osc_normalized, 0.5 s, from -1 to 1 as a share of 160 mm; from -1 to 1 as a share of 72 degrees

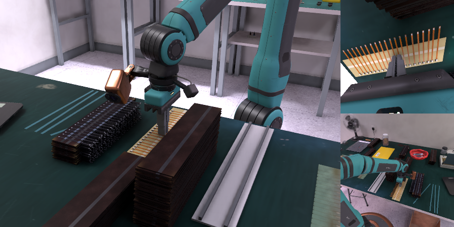R 455 -200 19, 0 0 -100, 100 -6 0, 2. Camera 1165 100 470, -82 -33 -47, -37 93 1

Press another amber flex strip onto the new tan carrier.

[-0.128, 0.006, -0.054, 0.000, 0.000, 0.000, 0.89]
